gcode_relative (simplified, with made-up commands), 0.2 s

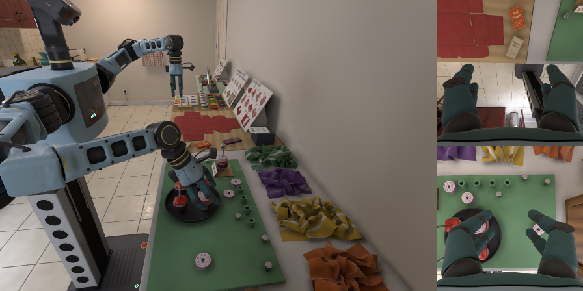R 499 -329 1032, 50 0 -87, -1 -100 0, 56, tips 19 -36 131, 19 36 131, -19 36 131, -19 -36 131. L 401 304 1170, 0 0 -100, 0 -100 0, 112, tips 19 66 131, 19 -66 131, -19 -66 131, -19 66 131. Base. Camera 455 -787 1444, 13 87 -48, 99 -14 2

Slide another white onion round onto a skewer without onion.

T1 G91 G1 X-4.2 Y-36.5 Z-24.7 A0.0 B0.0 C0.0 S56.8
T2 G91 G1 X0.0 Y-0.4 Z0.1
